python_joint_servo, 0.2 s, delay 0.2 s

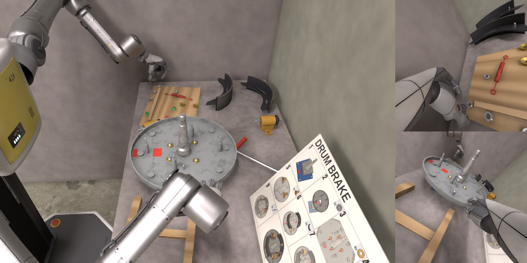R joints 41 45 -28 102 84 -80 -34, 633 -200 80, 0 1 -100, 18 98 1, 39, tips 31 105 101, 29 155 105, 5 166 109, -19 156 105. L joints 14 106 -59 118 24 -36 105, 466 608 50, 0 0 -100, -84 -54 0, 13, tips 16 -30 122, 18 -72 124, 7 -47 80, -11 -44 71. Torso joints 670. Base. Camera 588 -667 804, 4 76 -65, 100 -5 0
right.servo_j([0.712, 0.788, -0.489, 1.777, 1.458, -1.400, -0.598])
right.gripper.move(0.039)
right.move_thumb(0.031, 0.105, 0.101)
right.move_index(0.029, 0.155, 0.105)
right.move_middle(0.005, 0.166, 0.109)
right.move_ring(-0.019, 0.156, 0.105)
left.servo_j([0.245, 1.854, -1.038, 2.068, 0.420, -0.635, 1.834])
left.gripper.move(0.013)
left.move_thumb(0.016, -0.030, 0.122)
left.move_index(0.018, -0.072, 0.124)
left.move_middle(0.007, -0.047, 0.080)
left.move_ring(-0.011, -0.044, 0.071)
torso.move(0.670)
base.move(0.000, 0.000, 0.000)

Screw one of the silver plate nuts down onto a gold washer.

right.servo_j([0.714, 0.787, -0.491, 1.776, 1.456, -1.402, -0.596])
right.gripper.move(0.038)
right.move_middle(0.005, 0.164, 0.112)
right.move_ring(-0.019, 0.156, 0.106)
left.servo_j([0.242, 1.843, -1.038, 2.065, 0.411, -0.641, 1.837])
left.move_index(0.018, -0.071, 0.124)
